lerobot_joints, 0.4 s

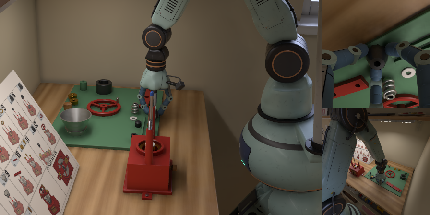R joints 11 18 130 4 25 -42, 340 -69 25, 0 0 -100, 89 46 0, 30, tips 0 -22 147, 20 11 147, -21 12 147. Torso joints 269. Base. Camera 312 1267 692, 0 -90 -44, -100 -3 4
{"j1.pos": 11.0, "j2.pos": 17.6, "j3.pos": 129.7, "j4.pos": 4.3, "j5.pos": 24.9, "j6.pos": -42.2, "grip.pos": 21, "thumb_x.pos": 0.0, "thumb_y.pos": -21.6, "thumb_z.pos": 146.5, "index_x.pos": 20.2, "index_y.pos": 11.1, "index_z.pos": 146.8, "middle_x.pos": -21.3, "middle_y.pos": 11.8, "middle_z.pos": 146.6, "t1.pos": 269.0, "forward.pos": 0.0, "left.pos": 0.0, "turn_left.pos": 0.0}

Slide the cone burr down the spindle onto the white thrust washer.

{"j1.pos": 10.9, "j2.pos": 17.9, "j3.pos": 129.7, "j4.pos": 4.0, "j5.pos": 24.8, "j6.pos": -41.8, "grip.pos": 9, "thumb_x.pos": 0.0, "thumb_y.pos": -7.6, "thumb_z.pos": 141.5, "index_x.pos": 4.4, "index_y.pos": 2.5, "index_z.pos": 138.4, "middle_x.pos": -6.0, "middle_y.pos": 3.9, "middle_z.pos": 139.3, "t1.pos": 268.9, "forward.pos": 0.0, "left.pos": -0.1, "turn_left.pos": 0.0}
